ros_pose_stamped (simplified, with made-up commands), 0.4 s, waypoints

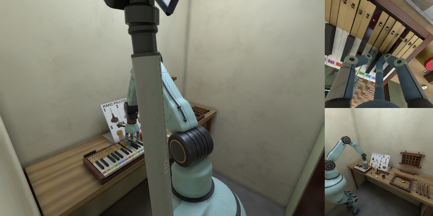R 455 -105 63, 2 3 -100, 0 -100 -3, 4, tips 0 -16 146, 5 5 145, -5 5 145. Base. Camera -252 411 649, 61 -70 -37, -75 -66 1
pose: {position: {x: 0.4554, y: -0.1052, z: 0.0627}, orientation: {x: -1.000, y: 0.002, z: -0.009, w: 0.015}}
gripper: {position: 0.0042}
thumb: {thumb_x: 0.0000, thumb_y: -0.0164, thumb_z: 0.1459}
index: {index_x: 0.0047, index_y: 0.0048, index_z: 0.1454}
middle: {middle_x: -0.0053, middle_y: 0.0049, middle_z: 0.1446}
base: {forward: 0.0000, left: 0.0000, turn_left: 0.000}

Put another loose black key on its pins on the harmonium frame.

pose: {position: {x: 0.4554, y: -0.1052, z: 0.0597}, orientation: {x: -1.000, y: 0.002, z: -0.009, w: 0.015}}
gripper: {position: 0.0241}
thumb: {thumb_x: 0.0000, thumb_y: 0.0093, thumb_z: 0.1305}
index: {index_x: -0.0230, index_y: -0.0132, index_z: 0.1197}
middle: {middle_x: 0.0213, middle_y: -0.0121, middle_z: 0.1208}
base: {forward: 0.0001, left: 0.0000, turn_left: 0.000}
